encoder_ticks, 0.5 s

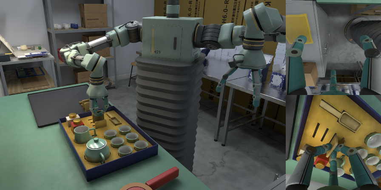R joints 68 42 -79 116 -146 117 153, 433 -187 986, 0 -3 -100, 51 86 -2, 2, tips 0 -13 146, 5 4 145, -6 4 145. L joints 123 75 -109 117 -118 121 -90, 375 404 1181, 0 0 -100, 0 -100 0, 142, tips 0 82 147, 71 -41 147, -71 -41 147. Torso joints 491. Base. Camera 1157 428 1456, -82 -43 -38, -47 88 0
2826,2521,1153,3364,388,3378,3793,2,0,-13,146,5,4,145,-6,4,145,3451,2905,807,3382,701,3427,1023,142,0,82,147,71,-41,147,-71,-41,147,491,0,0,2048

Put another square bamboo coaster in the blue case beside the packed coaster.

2814,2521,1151,3361,381,3367,3795,0,0,1,139,-10,-5,134,7,-4,135,3450,2905,807,3381,701,3427,1023,142,0,82,147,71,-41,147,-71,-41,147,491,0,0,2048
